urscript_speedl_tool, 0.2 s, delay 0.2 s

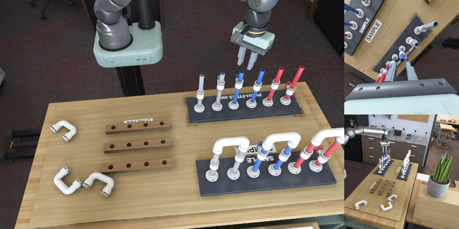R 218 560 624, 0 100 0, -77 0 64, 25. Base. Camera 803, -3 80 60, 100 4 0

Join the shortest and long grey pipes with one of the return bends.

speedl(in_tool([0.000, 0.000, 0.000, 0.00, 0.00, 0.00]), a=5)
rq_move(197)
set_base([0.000, -0.243, 0.00])
